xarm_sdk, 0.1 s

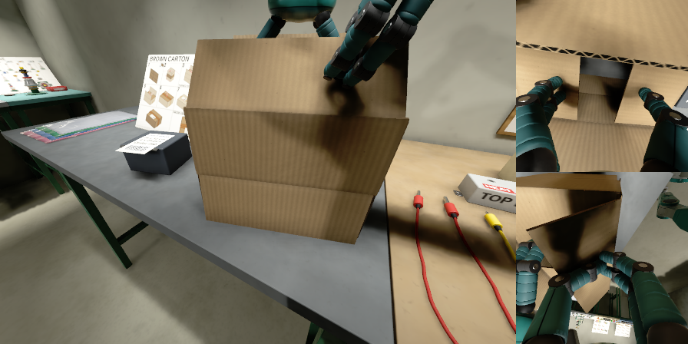R 429 -56 242, 13 36 -92, -99 5 -12, 0, tips 0 -2 141, 12 4 145, -12 3 146. L 532 -9 210, 0 1 -100, 0 100 1, 109, tips 0 63 146, 12 -64 147, -12 -62 146. Base. Head 7 32. Camera 196 10 251, 84 10 -53, 11 -99 0
right.set_servo_cartesian([429.2, -55.7, 242.2, -172.6, 21.4, -90.1])
right.set_gripper_position(0)
right.move_thumb(0.0, -2.1, 140.9)
right.move_index(11.5, 4.2, 145.0)
right.move_middle(-11.5, 2.8, 145.6)
left.set_servo_cartesian([532.3, -9.2, 210.5, 179.4, 0.2, 179.9])
left.set_gripper_position(735)
left.move_thumb(0.0, 63.2, 145.5)
left.move_index(11.5, -63.9, 146.6)
left.move_middle(-11.5, -61.9, 146.5)
base.move(0.0, 0.0, 0.0)
head.move(6.6, 31.9)

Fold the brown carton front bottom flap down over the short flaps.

right.set_servo_cartesian([441.7, -56.2, 223.4, -169.5, 21.2, -90.4])
right.move_thumb(0.0, -2.8, 142.6)
right.move_index(11.5, 4.5, 145.4)
right.move_middle(-11.5, 1.0, 145.7)
left.set_servo_cartesian([532.7, -8.4, 208.1, 179.2, 0.0, 179.8])
left.set_gripper_position(734)
left.move_index(11.5, -62.8, 146.8)
left.move_middle(-11.5, -62.0, 146.4)
base.move(0.0, 0.1, 0.0)
